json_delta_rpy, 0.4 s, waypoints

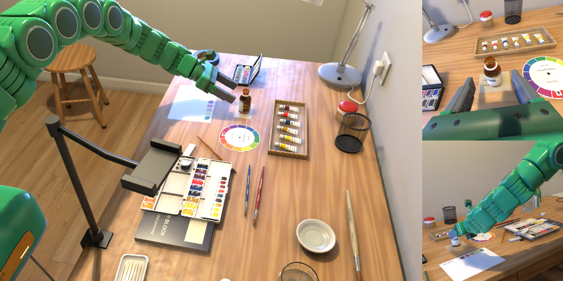R 536 724 76, 86 6 -50, 6 -100 -1, 70. Camera 650 -233 725, -14 73 -67, 98 20 1

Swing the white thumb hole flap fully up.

{"arm": {"position": {"x": -6.8, "y": -1.2, "z": 13.7}}}
